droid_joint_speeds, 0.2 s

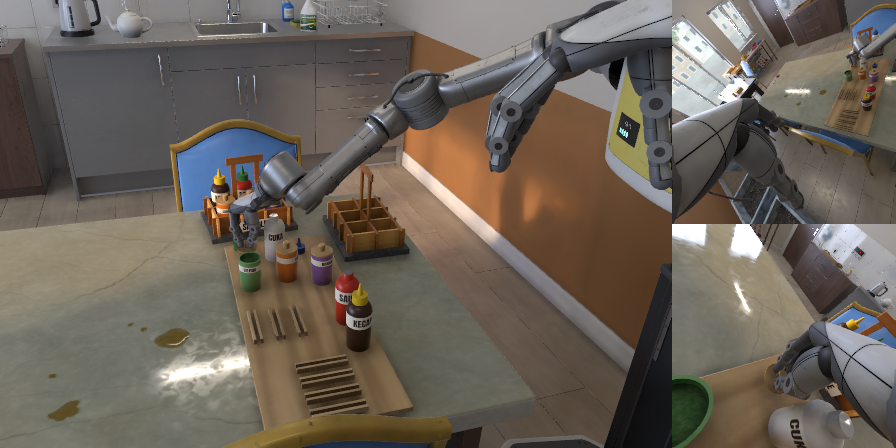R joints 56 38 -85 50 41 -48 93, 800 -410 61, 0 0 -100, 77 -64 0, 6, tips 17 40 134, 26 61 136, 7 64 135, -11 44 65. L joints 21 86 27 130 104 -93 25, 454 400 589, 0 0 -100, -91 42 0, 104, tips 9 10 133, 25 -112 135, 7 -113 135, -11 -113 131. Torso joints 836. Base. Camera 694 829 763, -8 -88 -47, -100 8 1

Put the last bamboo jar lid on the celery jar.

[0.15, 0.34, -0.01, 0.73, -0.04, -0.28, 0.04, 1.00, 0.005, 0.004, 0.001, 0.000, 0.000, 0.000, 0.000, 0.000, 0.000, 0.000, 0.005, -0.009, -0.01, -0.01, 0.00, 0.00, -0.01, 0.00, -0.01, 0.00, 0.000, 0.000, 0.000, 0.000, 0.000, 0.000, 0.000, 0.000, 0.000, 0.000, 0.000, 0.000, 0.001, 0.000, 0.000, 0.00]
